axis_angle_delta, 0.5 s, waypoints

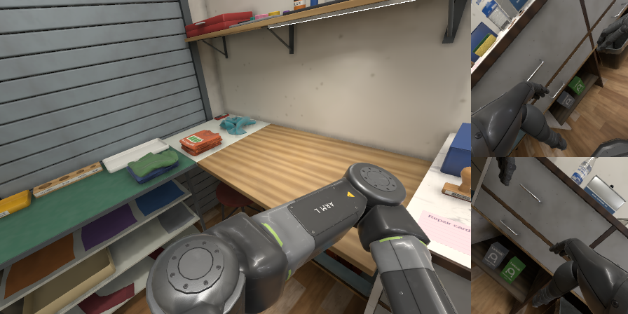R 445 -200 701, 33 26 -91, 72 55 42, 96, tips 15 -12 123, 21 103 125, 4 107 125, -12 107 121, -28 103 103. L 346 37 780, 0 0 -100, -100 -9 0, 96, tips 15 12 123, 21 -106 124, 4 -106 126, -13 -107 122, -28 -104 102. Base. Head 75 28. Camera 95 87 1298, 16 85 -50, 95 -26 -15

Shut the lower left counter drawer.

done
